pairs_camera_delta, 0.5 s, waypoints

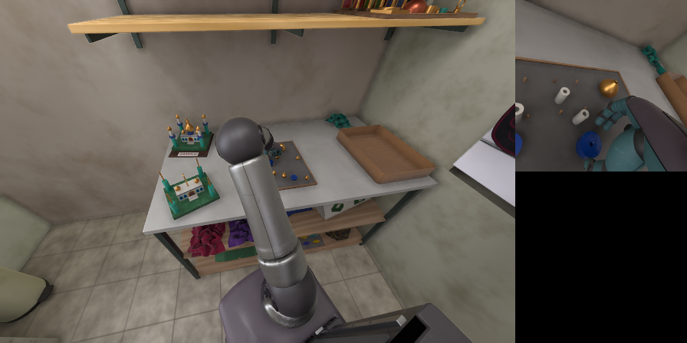R 66 -68 910, 0 71 71, 55 -59 59, 49, tips 15 15 124, 24 79 125, 6 79 125, -10 40 66, -21 39 60. Base. Camera 1466, 0 -71 -71

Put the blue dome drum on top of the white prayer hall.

position x=-1 y=+17 z=+16 rotation rx=-0.5 ry=+0.4 rz=+0.3 grip=-1 thumb thumb_x=+0 thumb_y=+0 thumb_z=+0 index index_x=+1 index_y=+0 index_z=+0 middle middle_x=+0 middle_y=+0 middle_z=+0 ring ring_x=+0 ring_y=+0 ring_z=+0 little little_x=+0 little_y=+1 little_z=-1 | base forward=+0 left=+0 turn_left=+0.0
